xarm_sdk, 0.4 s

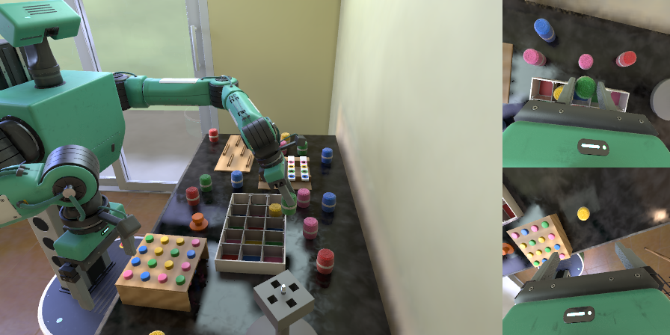R 509 -415 241, 0 0 -100, 0 -100 0, 110. L 760 12 150, 41 7 -91, 18 -98 0, 43. Base. Camera 873 -715 684, -25 82 -51, 96 28 -4
right.set_servo_cartesian([508.9, -415.4, 240.6, -179.9, 0.1, 0.0])
right.set_gripper_position(850)
left.set_servo_cartesian([759.7, 12.0, 150.1, 179.8, -24.4, 10.2])
left.set_gripper_position(330)
base.move(0.0, 0.0, 0.0)

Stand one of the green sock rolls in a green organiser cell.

right.set_servo_cartesian([508.9, -415.3, 240.5, -180.0, 0.1, 0.0])
left.set_servo_cartesian([730.3, -53.3, 122.8, 179.8, -24.3, 10.1])
left.set_gripper_position(290)
